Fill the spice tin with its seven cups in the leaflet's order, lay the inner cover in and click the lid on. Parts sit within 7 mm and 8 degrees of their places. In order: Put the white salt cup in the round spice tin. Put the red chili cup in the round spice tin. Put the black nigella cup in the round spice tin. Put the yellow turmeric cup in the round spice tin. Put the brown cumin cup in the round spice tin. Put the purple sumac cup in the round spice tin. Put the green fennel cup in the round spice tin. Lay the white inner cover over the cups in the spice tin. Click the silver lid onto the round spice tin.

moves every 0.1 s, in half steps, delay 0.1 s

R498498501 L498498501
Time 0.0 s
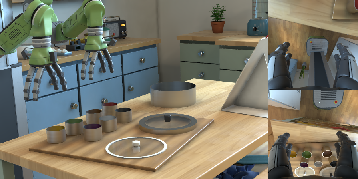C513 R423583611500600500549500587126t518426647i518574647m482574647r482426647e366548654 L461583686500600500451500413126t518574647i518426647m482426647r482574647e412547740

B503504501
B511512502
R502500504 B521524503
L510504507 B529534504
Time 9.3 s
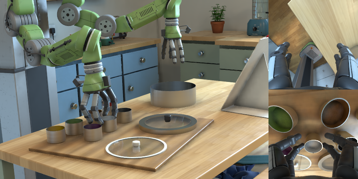C513 R470603593512599493553500585060t518462639i518538639m482534647r482466647e413556654 L540583754500600500527500404126t518574647i518426647m482426647r482574647e467543758

Rm500491499r500509499
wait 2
R500482500
R500462500
R498440501
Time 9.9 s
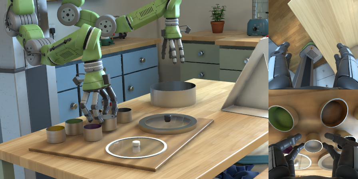C513 R470601593512599493553500585060t518462639i518538639m482534648r482466648e413555654 L540583754500600500527500404126t518574647i518426647m482426647r482574647e467543758

R496430502
R498438501
R500456500
R500476500
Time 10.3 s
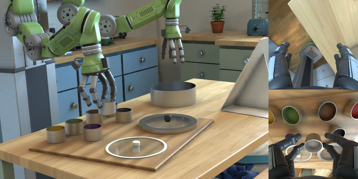C513 R470588593512599493553500585060t518462639i518538639m482534648r482466648e414551653 L540583754500600500527500404126t518574647i518426647m482426647r482574647e467543758

hold
R498498501
hold
R500498504
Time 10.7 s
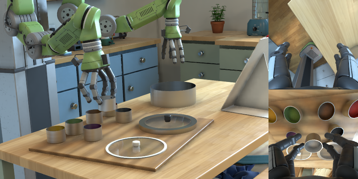C513 R470586593512599493553500585060t518462639i518538639m482534648r482466648e415549652 L540583754500600500527500404126t518574647i518426647m482426647r482574647e467543758

R509498516500494500500
R520496531500486500500
R535494550500476500500
R547492567500468500500
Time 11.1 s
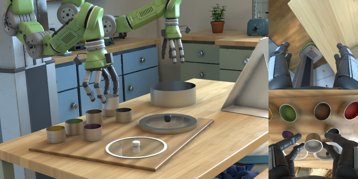C513 R473586597512599494546500589060t518462639i518538639m482534648r482466648e415549653 L540583754500600500527500404126t518574647i518426647m482426647r482574647e467543758

R554492579500464500500
R557492582499464498500
R558492584501464497500
R557492582502462499500
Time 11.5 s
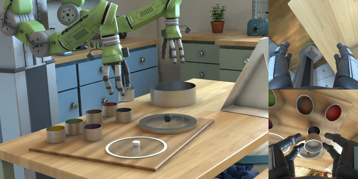C513 R486584614513599496521501598060t518462639i518538639m482534648r482466648e417549657 L540583754500600500527500404126t518574647i518426647m482426647r482574647e467543758

R557492582502462499500
R557492582502462499500
R558490584502462499500
R559490581501462497500
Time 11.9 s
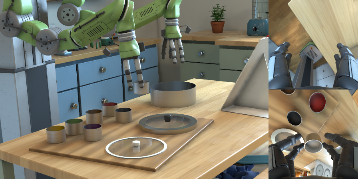C513 R499583633513599501493500600060t518462639i518538639m482534648r482466648e423547660 L540583754500600500527500404126t518574647i518426647m482426647r482574647e467543758

R557492582501462497500
R557490582502462499500
R557490582502462499500
R558490579501464497500
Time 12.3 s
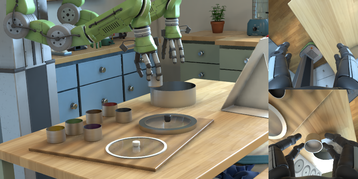C513 R512581651512599505465500594060t518462639i518538639m482534648r482466648e432544663 L540583754500600500527500404126t518574647i518426647m482426647r482574647e467543758

R554492575501466497500
R547492569501468497500
R541494559501472497500
R535498550501476497500
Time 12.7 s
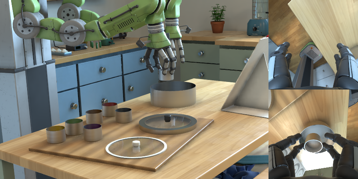C513 R524580667511599508442500581060t518462639i518538639m482534648r482466648e442541667 L541583754500600500527500404126t518574647i518426647m482426647r482574647e467543758

R527504536501482497500
R517512525501488497500
R507516512
R501514502
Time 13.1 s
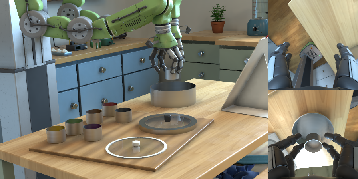C513 R529582674510599509433500574060t518462639i518538639m482534648r482466648e448539670 L541583755500600500527500404126t518574647i518426647m482426647r482574647e467543758

R497508499500500500500
R497504497500500500500
R497500499
hold
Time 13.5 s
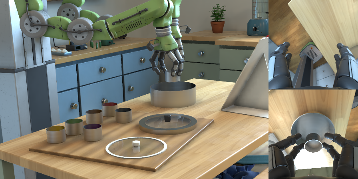C513 R530584675510599510432500574060t518462639i518538639m482534648r482466648e448540671 L540583754500600500527500404126t518574647i518426647m482426647r482574647e467543758

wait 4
R495498498
hold
R497498497
hold
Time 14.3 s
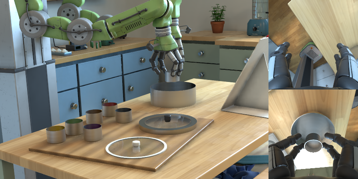C513 R530584675510599509433500574060t518462639i518538639m482534648r482466648e448540671 L540583754500600500527500404126t518574647i518426647m482426647r482574647e467543758

hold
R500516500e499498498 Le502502499
R500536500
R498550501502500499500
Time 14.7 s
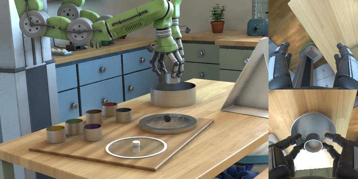C513 R530587674510599509432500574060t518462639i518538639m482534648r482466648e448540670 L540583754499600500527500404126t518574647i518426647m482426647r482574647e467543758

R497554499
R497552499
R497546499
R497534499
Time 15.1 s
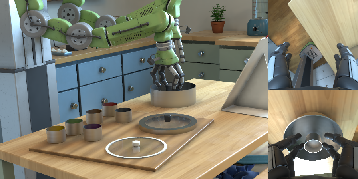C513 R530599675510599510433499574060t518462639i518538639m482534648r482466648e447544670 L541583754500600500527500404126t518574647i518426647m482426647r482574647e467543758

R497522499
R497512499
R497506499
hold
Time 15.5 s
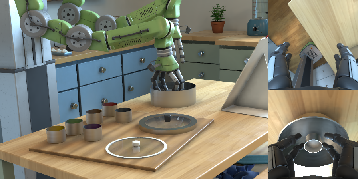C513 R530604674510599510433499574060t518462639i518538639m482534648r482466648e447546670 L540583754500600500527500404126t518574647i518426647m482426647r482574647e467543758

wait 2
Rm500510500r500490500
Rm500511500r500489500
Rm500512500r500488500
Rm500505499r500495499
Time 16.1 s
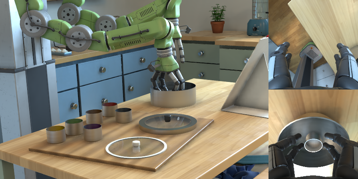C513 R530604674510599510433499574060t518462639i518538639m482540648r482460648e447546670 L540583754500600500527500404126t518574647i518426647m482426647r482574647e467543758

R497500499m500499499r500501499
Rm500497499r500503499
Rm500497499r500503499
hold
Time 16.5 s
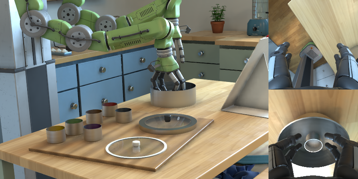C513 R530604674510599510433499574060t518462639i518538639m482543647r482457647e447547670 L540583754500600500527500404126t518574647i518426647m482426647r482574647e467543758

hold
R496480500
R496460500
R494434496499498498500
R487420490500496500500
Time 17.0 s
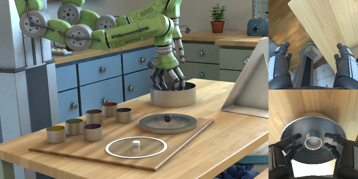C513 R530600674511599510433500574060t518462639i518538639m482541647r482459647e446545670 L541583754500600500527500404126t518574647i518426647m482426647r482574647e467543758

R464428472502486499500
R440448452504476498500
R422474440506470498500
R417492434506468498500
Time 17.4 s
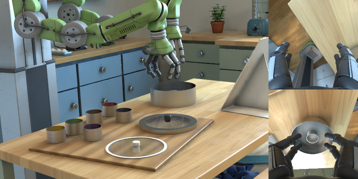C513 R525586671511599512427500569060t518462639i518538639m482541647r482459647e441542668 L541584755499600500527500404126t518574647i518426647m482426647r482574647e467543758

R414500433506468498500
R417502434506466498500
R417502434506466499500
R417500434506466499500
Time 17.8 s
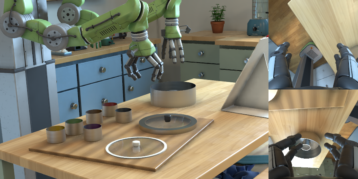C513 R505584655511598519412501547060t518462639i518538639m482541647r482459647e427544663 L540583754499600500527500404126t518574647i518426647m482426647r482574647e467543758

R416502432506466499500
R417502434506468499500
R422502440507470501500e476490489
R429504446505472502500e484494487 Le502504499
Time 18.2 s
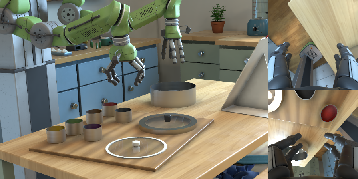C513 R488584641508596526403501524060t518462639i518538639m482541647r482459647e417541661 L540583754499600500527500404126t518574647i518426647m482426647r482574647e467543758

R440508452504476500500e489498490
R450514461503480501500e492494491 Le502504499
R465524476501486502500e497500493
R481528486501492502500e499512494 Le500494500
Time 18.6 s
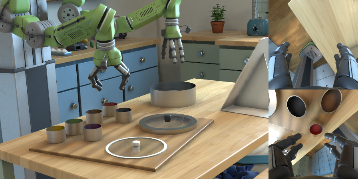C513 R475586630503595531400501507060t518462639i518538639m482541647r482459647e414540659 L540583754500600500527500404126t518574647i518426647m482426647r482574647e467544758

R491526495e501516497
R496518500
R498510501
R498504501
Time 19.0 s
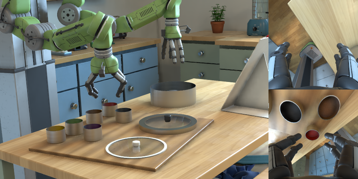C513 R472592629501595531400500503060t518462639i518538639m482541647r482459647e413542658 L540583754500600500527500404126t518574647i518426647m482426647r482574647e467543758

hold
hold
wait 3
R499500503
hold
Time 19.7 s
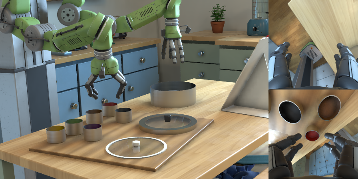C513 R473592629501595531400500503060t518462639i518538639m482541647r482459647e413543659 L540583754500600500527500404126t518574647i518426647m482426647r482574647e467543758

hold
hold
R500514500
R501530502
R501538502
